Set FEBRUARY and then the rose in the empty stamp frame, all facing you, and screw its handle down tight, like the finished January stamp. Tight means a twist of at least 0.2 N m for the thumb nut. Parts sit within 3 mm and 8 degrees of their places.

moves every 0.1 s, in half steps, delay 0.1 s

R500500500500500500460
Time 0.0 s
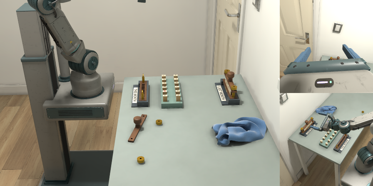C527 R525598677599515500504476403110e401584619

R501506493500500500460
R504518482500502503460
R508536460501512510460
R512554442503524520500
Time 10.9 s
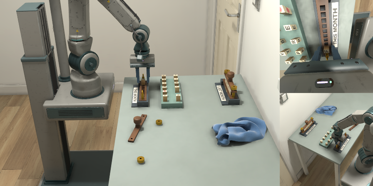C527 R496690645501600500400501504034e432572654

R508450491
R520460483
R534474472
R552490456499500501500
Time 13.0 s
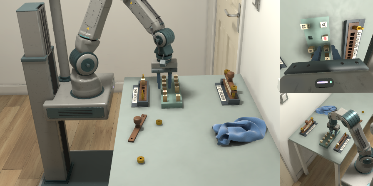C527 R519689624500600499400500504034e462579668

R500512500
R500504500
hold
hold
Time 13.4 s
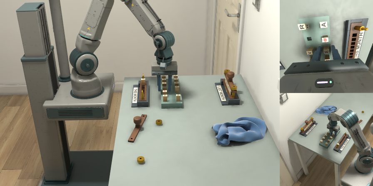C527 R519692624500600499400500504034e464580668

R500500500500500500466
hold
hold
hold
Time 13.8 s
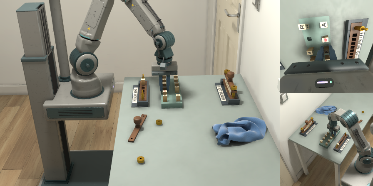C527 R519692624500600499400500504017e464580668

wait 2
R500486500
R499470501
R496446501
R493432504
R484432510
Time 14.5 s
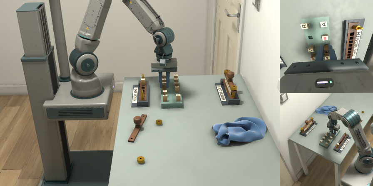C527 R519686624500600499400501504017e459578667

R472444520
R456462530
R442476538
R430488546
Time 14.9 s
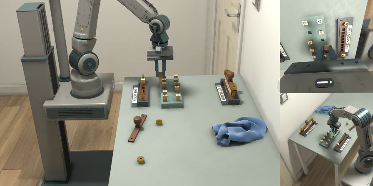C527 R513675628501600499400501504017e444573661

R425496550501500499500
R435506543
R452516531e449508455
R470532521
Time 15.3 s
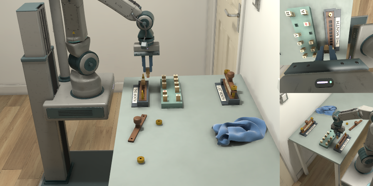C527 R500674637502600500400502504017e422573646

R482542516
R492544509
R499536504
R500522500
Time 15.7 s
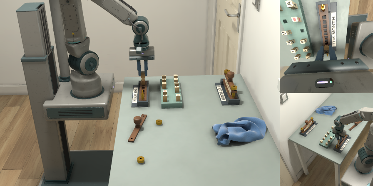C527 R495681641501600500400501504017e422573646

hold
hold
hold
hold
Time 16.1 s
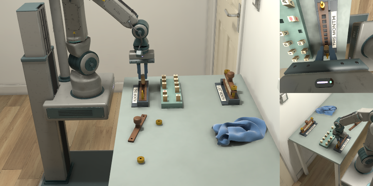C527 R495684641501600500400501504017e425572647

R500502500
R500506500
R499510501
R500510503
R501510501
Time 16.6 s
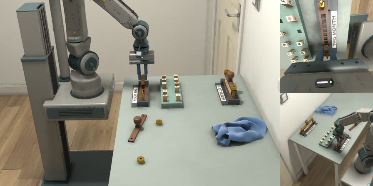C527 R495685641501600500400501504017e426572648

R500510500
R500510500
R500510500
R500512500
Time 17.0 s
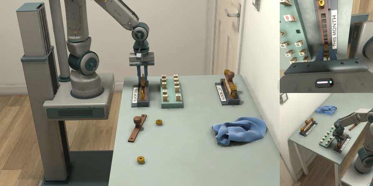C527 R495687641501600500400501504017e428572650

R499512499
R500510500
R500510500
R500510500
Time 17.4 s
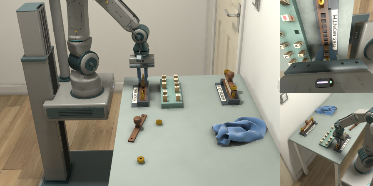C527 R495690641501600500400501504017e430572652

R500510500
R500508500
hold
R500500500
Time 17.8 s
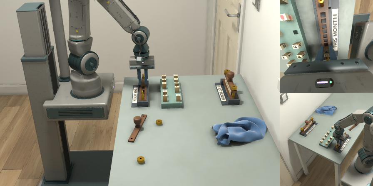C527 R495691641501600500400501504017e432572654

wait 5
R500500500500500500517
hold
hold
hold
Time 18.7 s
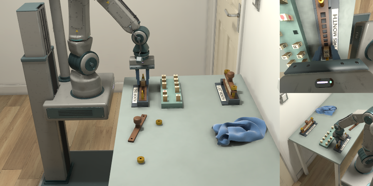C527 R495691641501600500400501504034e432572654

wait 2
R500484500
R501466499
R508452497
R518452496
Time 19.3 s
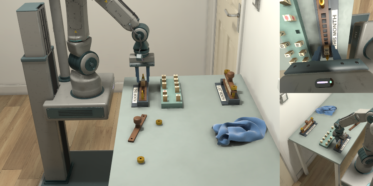C527 R495687641501600500400501504034e429572651

R540464494
R558480490
R583496487
R602502483
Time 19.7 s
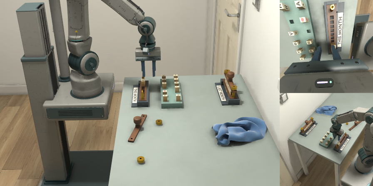C527 R504680639501600500400501504034e430572652

R613506480499500501500
R612506478
R590508483
R566510487
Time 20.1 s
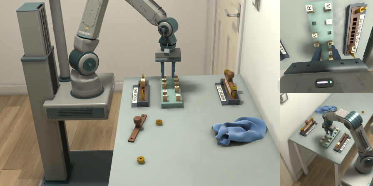C527 R526681635500600499400500504034e457577671

R538516493
R518520496
R506514497
hold
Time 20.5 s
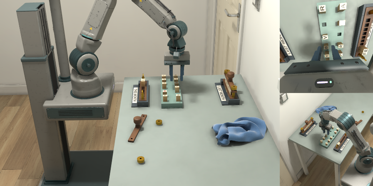C527 R533685633500600499400500503034e467582673

R500500500
hold
hold
hold
R500510500
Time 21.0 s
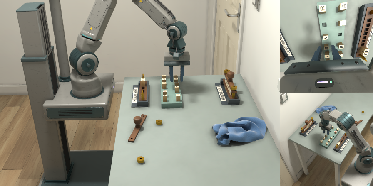C527 R533685633501600499400501504034e468582673

R500520503e514508508
R500530503e518510510
R500532500e518510504
R499524499e514508500
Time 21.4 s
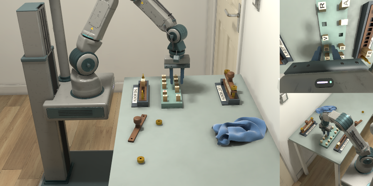C527 R533689634501600499400501504034e470583674

R500514500e507506501
R500504500501500499500e503502500
hold
hold
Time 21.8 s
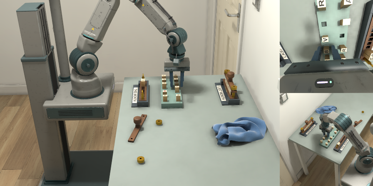C527 R533692634501600500400501504034e472585674

R500500500500500500466
hold
hold
hold
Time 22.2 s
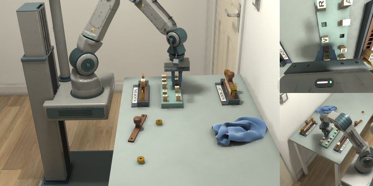C527 R533692634501600500400501504017e472584674

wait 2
R500484500
R500464500
R494438500
R484426501
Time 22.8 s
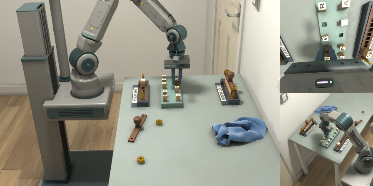C527 R533687634501600500400501504017e470583674

R469430503
R452448503
R429470503
R407484506
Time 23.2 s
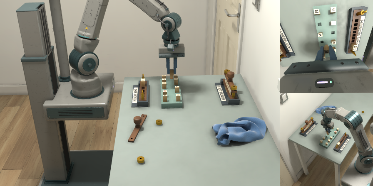C527 R526675634501600500400501504017e457577670

R391492508
R388496508
R402504505e382500392
R424510503
